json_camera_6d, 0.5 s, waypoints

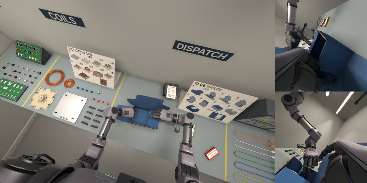R 118 187 795, -71 8 70, -66 -43 -62, 45, tips 14 7 125, 24 90 125, 5 44 74, -11 40 66, -27 38 59. L -37 171 889, 33 -5 94, -93 -19 32, 0, tips 14 -43 123, 21 -55 126, 5 -55 125, -12 -43 56, -28 -40 51. Base. Camera 1788, 0 -36 -93
{"right": {"position": [0.118, 0.187, 0.795], "rotation": [-0.254, 0.897, -0.362, -0.658, -0.435, -0.615], "gripper": 0.045, "thumb": [0.014, 0.007, 0.125], "index": [0.024, 0.090, 0.125], "middle": [0.005, 0.044, 0.074], "ring": [-0.011, 0.040, 0.066], "little": [-0.027, 0.038, 0.059]}, "left": {"position": [-0.037, 0.171, 0.889], "rotation": [-0.160, 0.981, 0.111, -0.930, -0.187, 0.315], "gripper": 0.000, "thumb": [0.014, -0.043, 0.123], "index": [0.021, -0.055, 0.126], "middle": [0.005, -0.055, 0.125], "ring": [-0.012, -0.043, 0.056], "little": [-0.028, -0.040, 0.051]}, "base": [0.000, 0.000, 0.000]}

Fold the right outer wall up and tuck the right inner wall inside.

{"right": {"position": [0.116, 0.189, 0.803], "rotation": [-0.255, 0.896, -0.362, -0.655, -0.436, -0.618], "gripper": 0.050, "thumb": [0.016, 0.003, 0.124], "index": [0.024, 0.090, 0.125], "middle": [0.005, 0.043, 0.074], "ring": [-0.011, 0.041, 0.066], "little": [-0.027, 0.037, 0.059]}, "left": {"position": [-0.037, 0.172, 0.889], "rotation": [-0.160, 0.981, 0.109, -0.930, -0.186, 0.316], "gripper": 0.000, "thumb": [0.019, -0.071, 0.108], "index": [0.020, -0.037, 0.118], "middle": [0.005, -0.039, 0.116], "ring": [-0.012, -0.043, 0.056], "little": [-0.028, -0.040, 0.051]}, "base": [0.000, 0.000, 0.000]}
